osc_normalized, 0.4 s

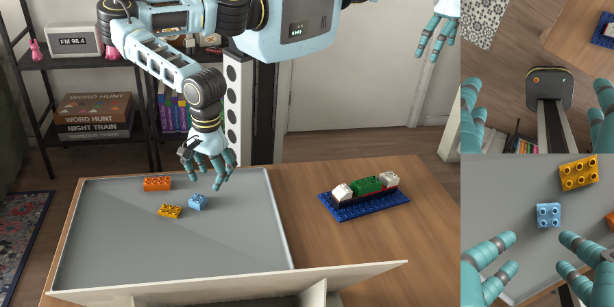R 310 -460 75, 1 0 -100, -92 -38 -1, 43, tips 19 -30 131, 19 30 131, -19 29 131, -19 -30 131. L 453 114 288, 0 0 -100, 0 -100 0, 112, tips 19 66 131, 19 -66 131, -19 -66 131, -19 66 131. Base. Camera 938 -831 655, -67 46 -58, 57 82 -1

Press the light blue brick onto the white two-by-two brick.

[-0.016, -0.026, -0.090, -0.002, 0.002, 0.033, 0.23, 0.000, 0.000, 0.000, 0.000, 0.000, 0.000, 0.000, 0.000, 0.000, 0.000, 0.000, 0.000, 0.002, 0.000, -0.001, 0.000, 0.000, 0.000, -1.00, 0.000, 0.000, 0.000, 0.000, 0.000, 0.000, 0.000, 0.000, 0.000, 0.000, 0.000, 0.000, 0.000, 0.000, 0.000]
